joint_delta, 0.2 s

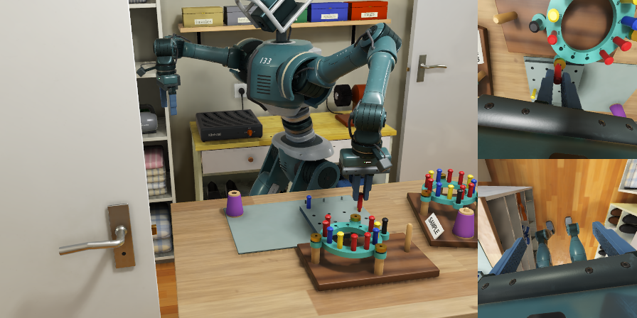R joints 102 27 -87 98 -78 97 -107, 437 -73 240, 0 0 -100, 0 -100 0, 110. L joints 22 123 -66 81 -45 70 21, 166 672 158, -6 -14 -99, 92 -39 -1, 14. Torso joints 412. Base. Camera 858 1546 673, -36 -86 -36, -92 40 -3

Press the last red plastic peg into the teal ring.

R500501500501500500500500 L485460506450499496510486 B500500500
